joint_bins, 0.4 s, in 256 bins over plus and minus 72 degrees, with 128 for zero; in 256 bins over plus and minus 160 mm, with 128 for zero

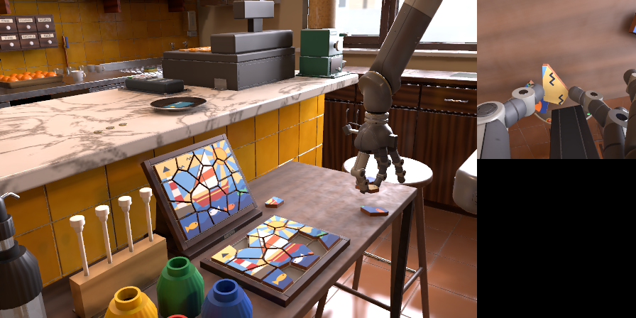R joints -28 16 -30 140 9 31 80, 400 -7 66, 0 -1 -100, -24 -97 1, 33, tips 0 -29 176, 30 98 175, 0 27 178, -30 99 175. Torso joints 708. Base. Camera -15 1039 517, 62 -71 -33, -76 -65 -3

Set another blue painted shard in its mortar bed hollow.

130 131 148 119 114 130 83 31 128 128 128 128 128 128 128 128 128 128 128 128 128 128 128 128
